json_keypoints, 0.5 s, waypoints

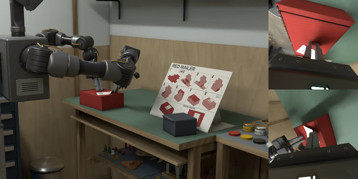R 595 88 110, 6 66 -75, -5 -74 -67, 0. L 549 212 96, 5 -43 -90, 99 12 0, 12. Base. Camera -406 -1869 530, 49 85 -19, 87 -50 0
{"right": {"points": [587.8, 8.8, 199.6, 595.3, 95.9, 116.9, 594.3, 81.0, 103.5]}, "left": {"points": [542.6, 264.1, 204.5, 564.8, 214.4, 96.4, 532.9, 210.4, 96.5]}, "base": [0.0, 0.0, 0.000]}

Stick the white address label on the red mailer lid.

{"right": {"points": [591.1, 6.6, 207.3, 596.0, 95.4, 126.1, 595.3, 80.4, 112.2]}, "left": {"points": [543.6, 262.1, 194.9, 565.1, 211.8, 87.0, 533.2, 208.0, 87.1]}, "base": [-0.2, 0.0, 0.001]}
